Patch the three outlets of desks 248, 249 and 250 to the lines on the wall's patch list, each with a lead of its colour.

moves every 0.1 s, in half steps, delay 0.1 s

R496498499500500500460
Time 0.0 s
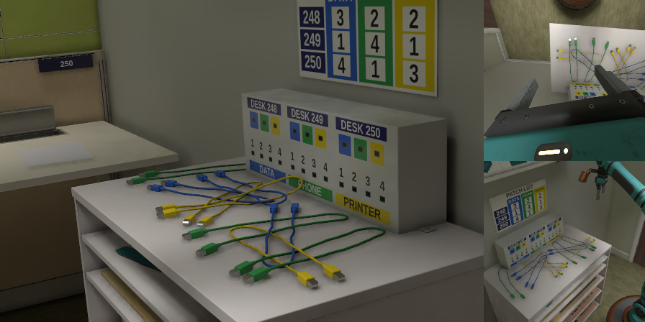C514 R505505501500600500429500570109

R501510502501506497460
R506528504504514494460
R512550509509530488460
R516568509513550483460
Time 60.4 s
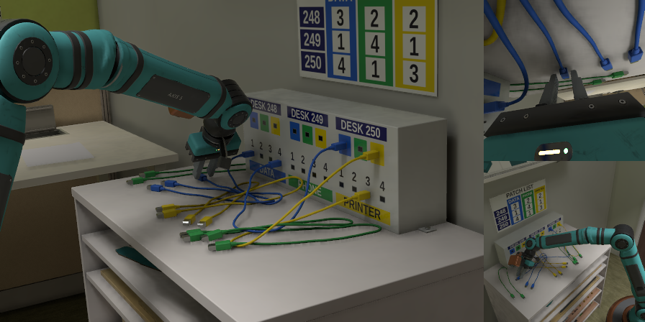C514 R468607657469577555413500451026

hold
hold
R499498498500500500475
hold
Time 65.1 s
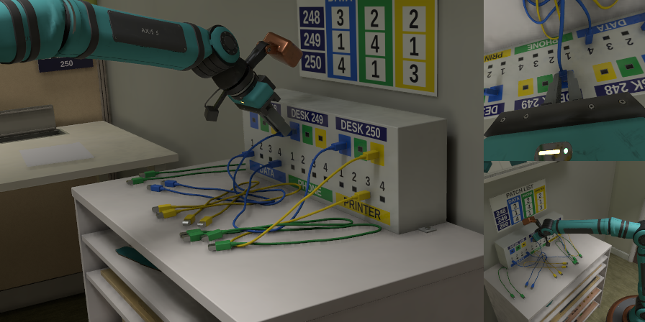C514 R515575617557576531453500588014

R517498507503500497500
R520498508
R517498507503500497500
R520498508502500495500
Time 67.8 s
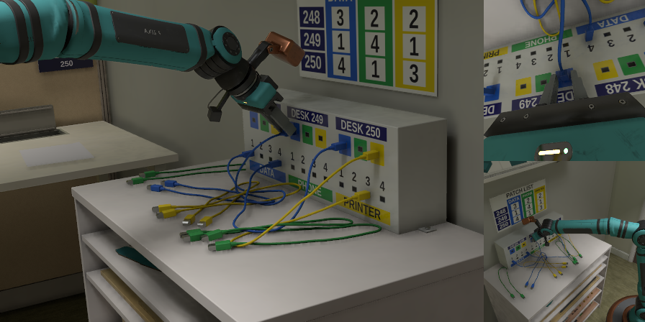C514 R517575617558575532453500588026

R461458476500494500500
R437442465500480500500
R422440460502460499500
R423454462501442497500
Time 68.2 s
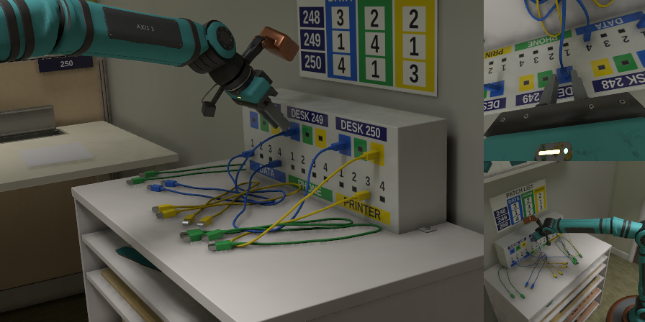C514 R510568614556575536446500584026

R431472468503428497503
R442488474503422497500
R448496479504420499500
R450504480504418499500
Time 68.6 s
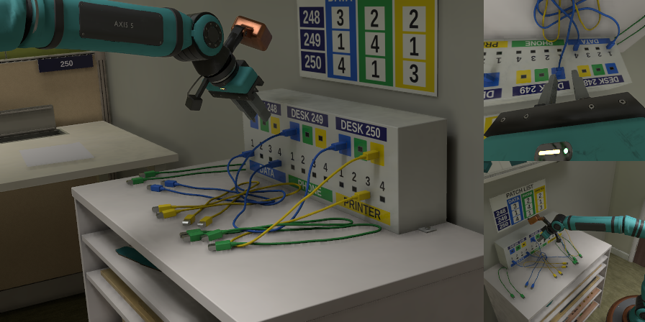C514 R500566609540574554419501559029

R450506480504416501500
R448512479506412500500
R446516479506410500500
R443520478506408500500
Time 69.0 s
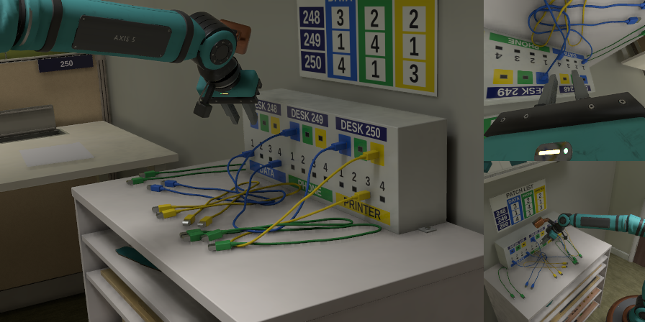C514 R494567607517573566403500525029

R442524476504408501500
R444528475505406502500
R444530474505406502500
R446532473504406505500
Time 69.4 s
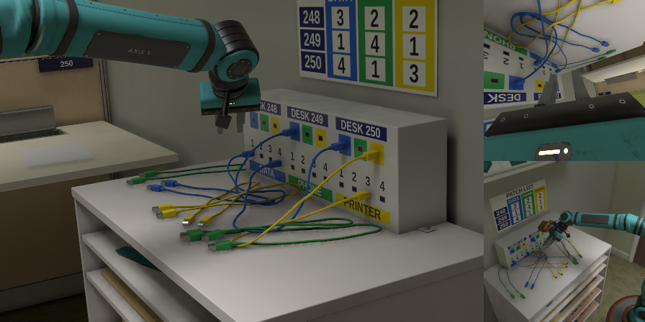C514 R484572603481571568404501473029

R446534473504406505500
R446536473502408506500
R447536472501408504500
R447536472501408502500
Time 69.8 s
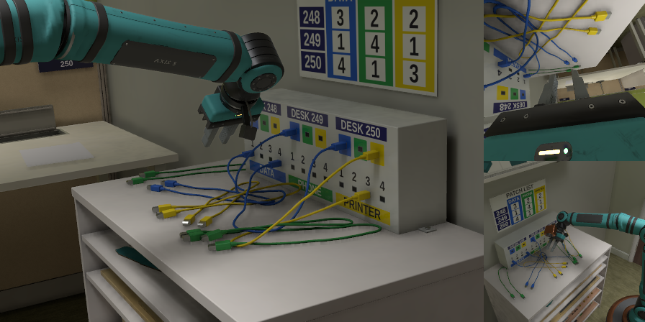C514 R476577599452570553427501432029

R450538473498406501500
R453540475497406499500
R455540476495406498500
R457542475497408497500
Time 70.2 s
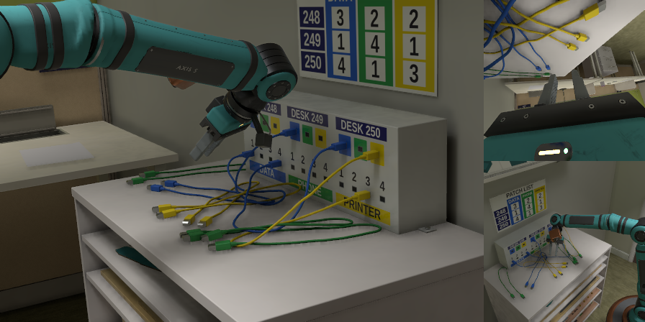C514 R469583596434571525466501406029

R457546475497410499500
R457554475497420503500
R455564476496434508500
R459566481495456510500
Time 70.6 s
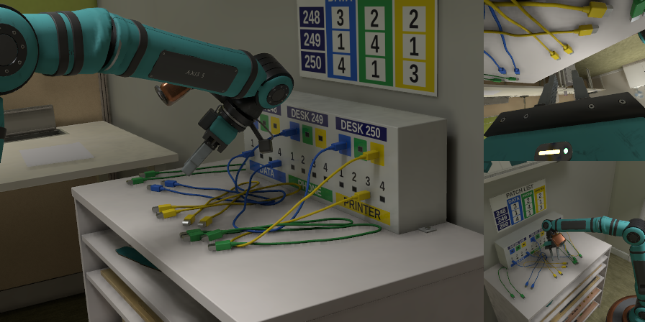C514 R463590592429571495508501400029

R467562486496474512500
R478546491
hold
hold
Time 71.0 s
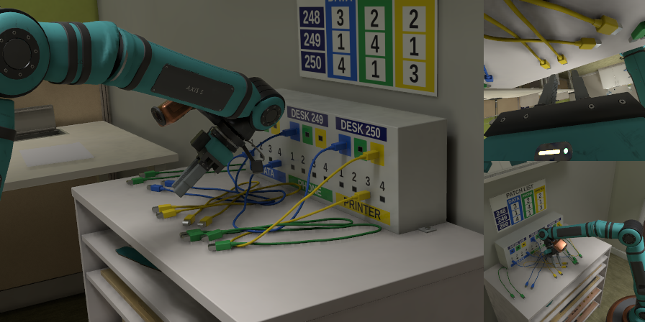C514 R459599591427567486519500402029

hold
hold
hold
R499498498
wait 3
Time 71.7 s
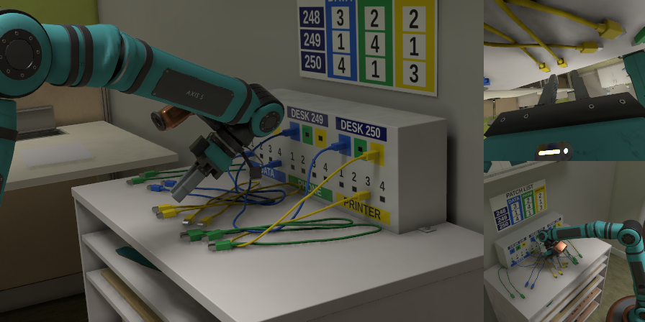C514 R458599591427567486519500402029

hold
R497498499
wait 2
R493514498
R489530498500498500500
R486540497
R486540497502496499500
R490528497
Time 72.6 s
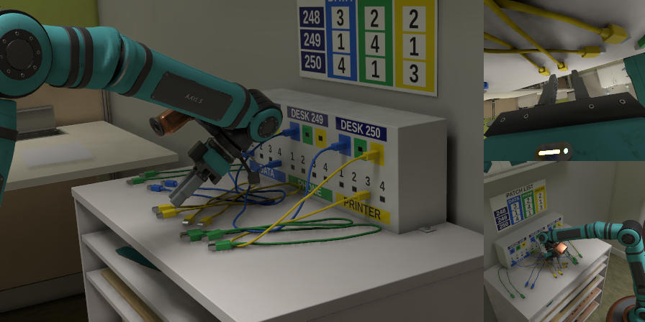C514 R457603590427566485520500402029

R493518498
hold
hold
hold
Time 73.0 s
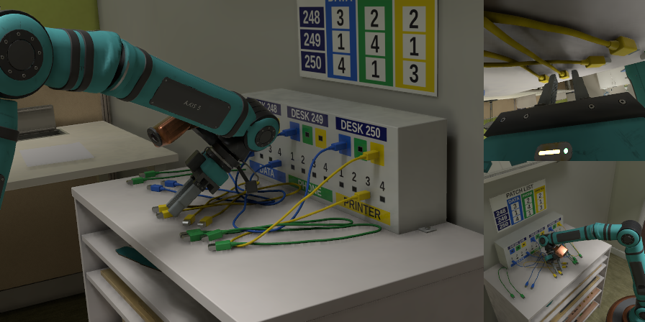C514 R456607590427567485521500402029

R499498498499500498472
hold
hold
R499498498500500500500
hold
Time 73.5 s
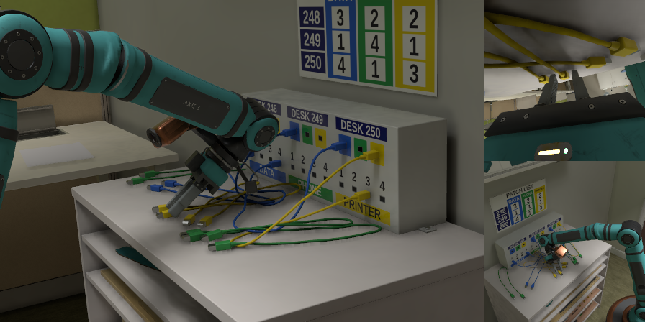C514 R456607590428567484521500402016

hold
hold
hold
R504474499502500495500
R509448497503502490500
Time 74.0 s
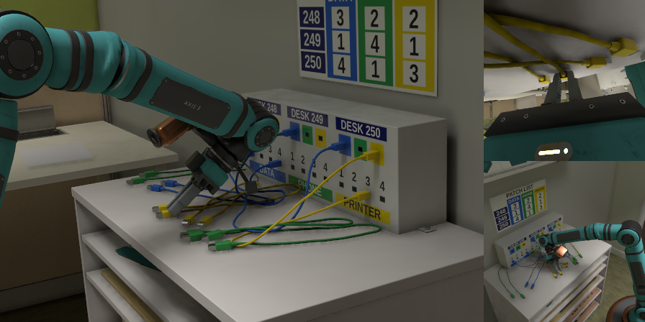C514 R456607590428567484521500402014

R521410493503514484500
R529386485502532482500
R534380481502554487500
R535388479501570496500
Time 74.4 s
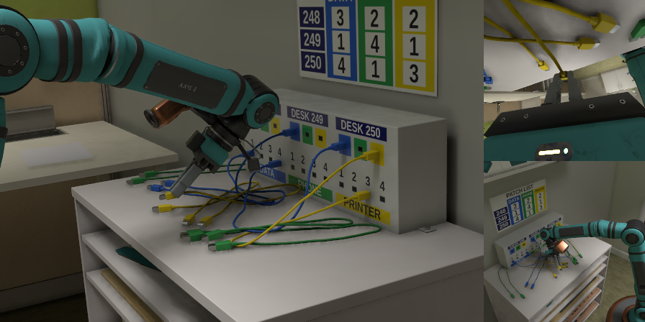C514 R460593589432573493509500400014

R535404479502582506500
R535418479504588511500
R536428476505590515500
R537432474508590516500
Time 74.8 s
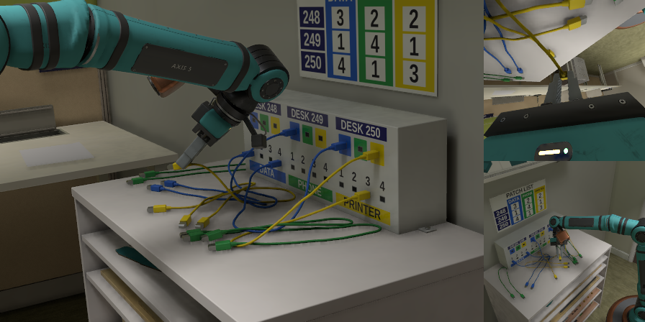C514 R466578586434570528461500408014

R541436472510590516500
R543440472510590511500
R544444469509592507500
R546448469506592504500
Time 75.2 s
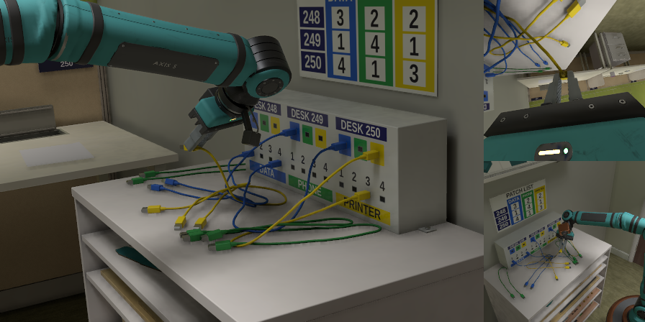C514 R472571582447564555428499431014

R548454468505592502500
R550460467504592501500
R552466468504592499500
R554472468504594499500
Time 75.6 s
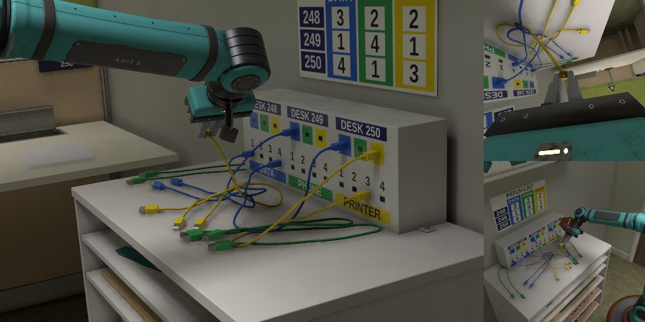C514 R480564577481562576403499477014

R555480470503594497500
R557486469503594497500
R557492471503592497500
R559500475503592497500
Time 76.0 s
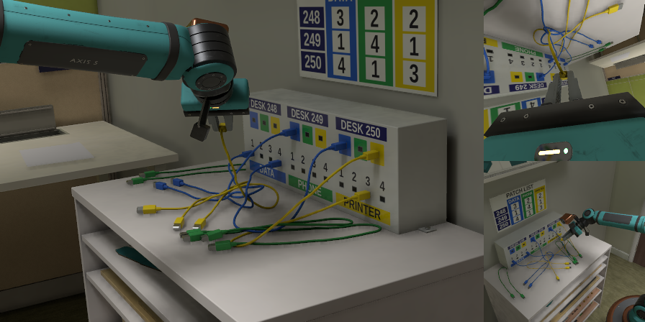C514 R489562573518561577403499524014

R558506479503586497500
R555510482502580495500
R550514486502570495500
R546518492502562495500
